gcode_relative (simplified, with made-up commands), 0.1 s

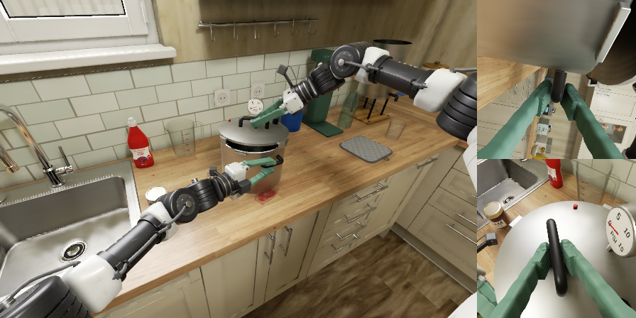R 754 -401 256, 47 64 -61, 80 -60 -1, 11. L 630 -384 160, 18 -98 -7, 1 -7 100, 13. Camera 183 -41 590, 72 -37 -59, -46 -89 0

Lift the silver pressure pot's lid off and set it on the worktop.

T1 G91 G1 X0.6 Y0.2 Z11.7 A-0.1 B0.1 C-1.3 S0.2
T2 G91 G1 X0.0 Y0.0 Z0.0 A0.0 B0.0 C0.0 S0.0
